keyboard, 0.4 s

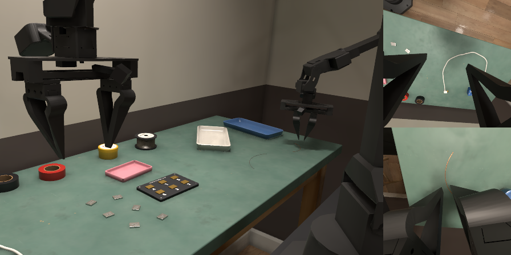R 356 318 1072, -1 100 -1, -95 0 30, 13. L -123 148 423, 2 100 -7, -62 -5 -79, 66. Camera 358, 2 28 96, 100 -5 0

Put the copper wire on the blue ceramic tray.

R> f25
